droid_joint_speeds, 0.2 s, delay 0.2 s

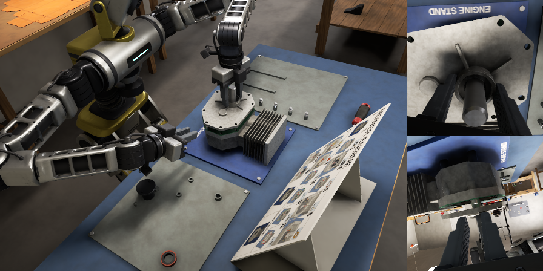R joints 94 83 -102 126 -32 38 109, 366 -144 957, 18 91 -38, -98 19 0, 16. L joints 111 22 -96 98 -71 89 -123, 408 39 964, 1 0 -100, 32 95 1, 46. Torso joints 315. Base. Camera 770 -687 1577, -40 61 -68, 87 49 -7

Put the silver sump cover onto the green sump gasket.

[0.00, 0.00, 0.00, 0.00, 0.00, 0.00, 0.00, 0.85, -0.04, 0.01, -0.02, 0.02, -0.04, -0.03, 0.01, 0.67, 0.000, 0.000, 0.000, 0.00]
